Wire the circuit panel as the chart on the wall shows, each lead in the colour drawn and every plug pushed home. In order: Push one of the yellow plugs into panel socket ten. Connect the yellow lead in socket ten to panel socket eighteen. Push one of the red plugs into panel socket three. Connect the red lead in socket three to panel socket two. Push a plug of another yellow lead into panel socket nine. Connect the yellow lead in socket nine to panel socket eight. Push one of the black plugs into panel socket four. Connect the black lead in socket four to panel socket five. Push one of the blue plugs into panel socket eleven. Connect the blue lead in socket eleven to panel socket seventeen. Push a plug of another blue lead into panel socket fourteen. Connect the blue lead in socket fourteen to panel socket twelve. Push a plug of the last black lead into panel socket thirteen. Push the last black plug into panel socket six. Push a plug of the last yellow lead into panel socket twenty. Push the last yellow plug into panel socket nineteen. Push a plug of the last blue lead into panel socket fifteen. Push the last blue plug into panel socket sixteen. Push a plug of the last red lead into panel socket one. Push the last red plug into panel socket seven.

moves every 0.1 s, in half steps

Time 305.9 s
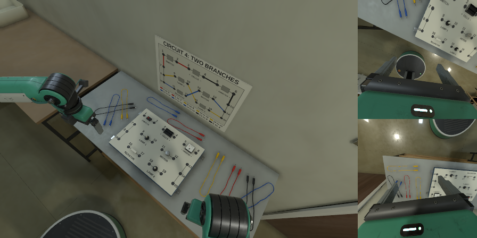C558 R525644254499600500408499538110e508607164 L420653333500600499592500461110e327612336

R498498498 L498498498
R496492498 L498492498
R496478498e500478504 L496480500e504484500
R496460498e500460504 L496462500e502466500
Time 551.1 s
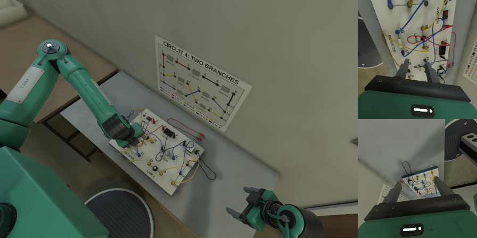C558 R561663271469588535426500433090e549626164 L468688336526595514577470556045e388615390

L611498540463486469500e478548511
L613502540465488473500
L615504542467488477500
L617508542467490479500
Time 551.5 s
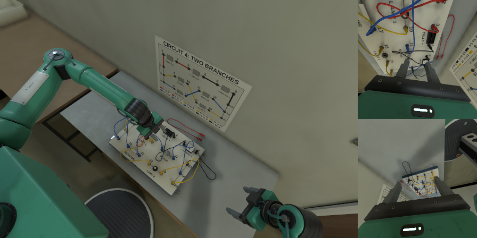C558 R561663271469588535426500433090e549626164 L493688344542591494567474570045e387625391

L617512542467490479500
L615518542467490481500
L613524540467490481500
L611534538465492483500
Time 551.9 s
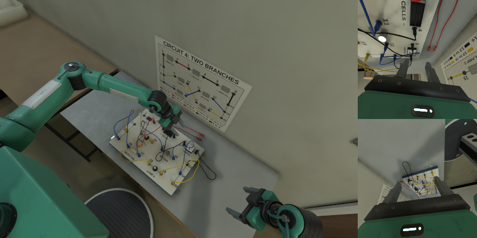C558 R561663271469588535426500433090e549626163 L517692353554581476559484580045e395638389

L607544538465492483500
L601558535465492485500
L589568531470494487500
L569570522480496493500
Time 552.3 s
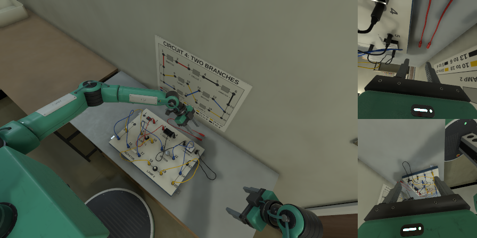C558 R561663271469588535426500433090e549626163 L538704361562568461554499584045e408656380

L545560515492498496500
L520534503
hold
L498500498
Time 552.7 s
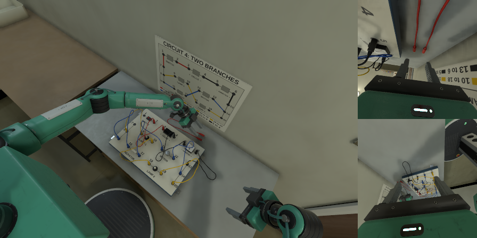C558 R561663271469588535426500433090e549626163 L542710362563567460554500584045e415662375

hold
L500500496500500500480
L504504486500498498500
L505510476500496498500
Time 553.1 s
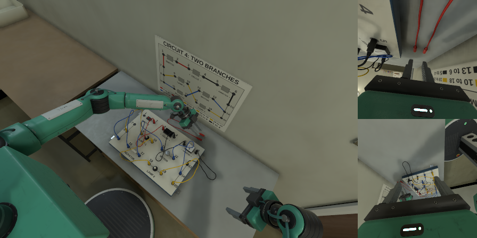C558 R561663271469588535426500433090e549626163 L543711360563567461553500585025e415663374

L505512472500496500500
L505508476
L502506486500498500500
L498504496
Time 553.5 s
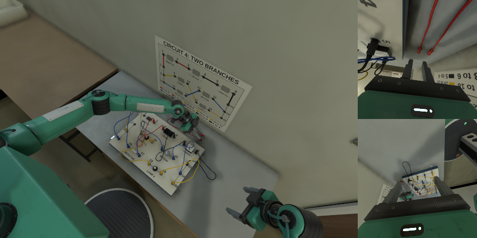C558 R561663271469588535426500433090e549626163 L544714356564567462551500586025e416664373

L496508500
L498512500
L498522500
L498526500
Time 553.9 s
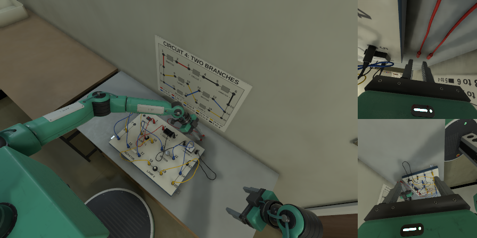C558 R561663271469588535426500433090e549626163 L544718356564567462551500586025e416665372

L496530498
L498528498
L498522500
L498514500
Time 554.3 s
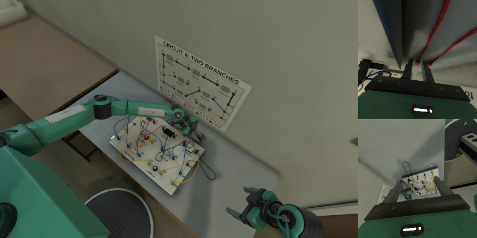C558 R561663271469588535426500433090e549626163 L544723356564567462551500586026e417669370

L496508500
hold
hold
L496508500502500500475
hold
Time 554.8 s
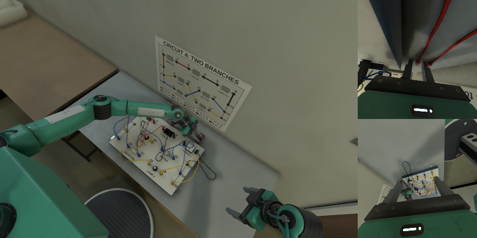C558 R561663271469588535426500433090e549626164 L544723356564566461551500586019e417669370

hold
hold
hold
hold
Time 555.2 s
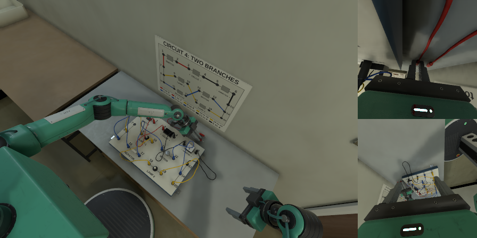C558 R561663271469588535426500433090e549626164 L544723356565566462551500586009e417669370

hold
L488478502500500500500
L478446507502502498500
L462416511512508494500
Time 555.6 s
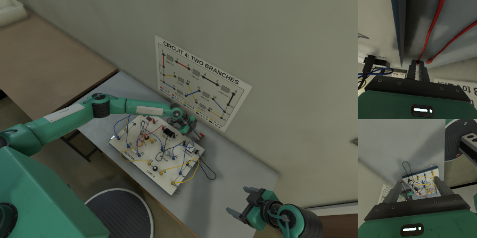C558 R561663271469588535426500433090e549626164 L543718357565566462552499586010e414667373

L447410518526516489500
L437422520538526485500e442448548
L437440522543532483500e441456540
L437454524546534484500
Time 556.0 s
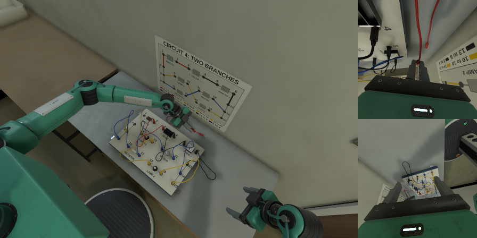C558 R561663271469588535426500433090e549626163 L531703361566568468563473573010e401656383

L435460524548534484500
L433468524548534484500
L431474524548534486500
L429478526548536488500
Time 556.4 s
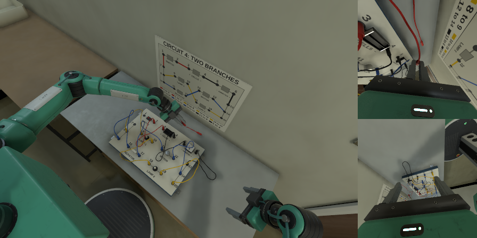C558 R561663271469588535426500433090e549626163 L517696366567570476572445541010e387650389

L427480528548536490500
L425486529548534490500
L425490531548534492500
L423494531548536492500
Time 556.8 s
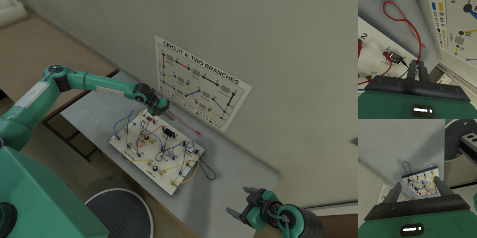C558 R561663271469588535426500433090e549626163 L502693373567572484573432500010e372646392

L423494531548536494500e428476504
L425496531548536496500
L429498530548536496500
L431502528548536498500
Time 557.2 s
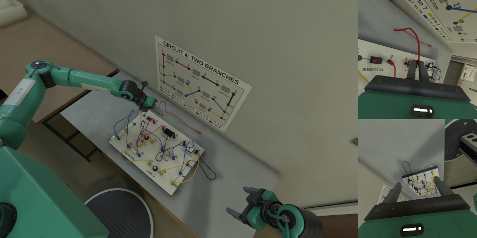C558 R561663271469588535426500433090e549626163 L487692380567573493564437457010e357641392

L435504528548536500500
L437506526548536500500
L441508526548538502500
L443512526550538504500
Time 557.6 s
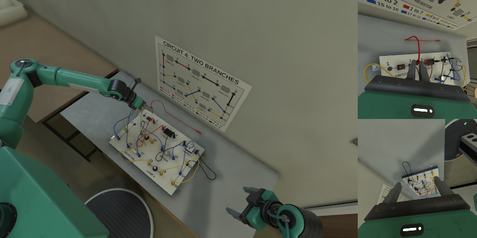C558 R561663271469588535426500433090e549626163 L474694386567575501548458423010e344639391

L447514524550538504500
L451522522548538504500e464488491
L457530521546536506500
L466540515532526505500
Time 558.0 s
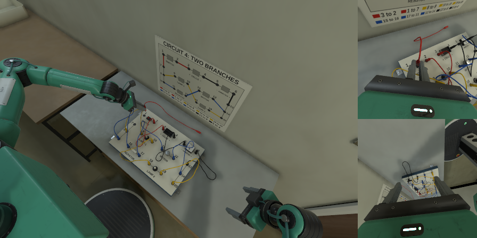C558 R561663271469588535426500433090e549626164 L464699391566575510524491403010e336637389

L476544507518514503500
L486530504
hold
L498500498502500500500
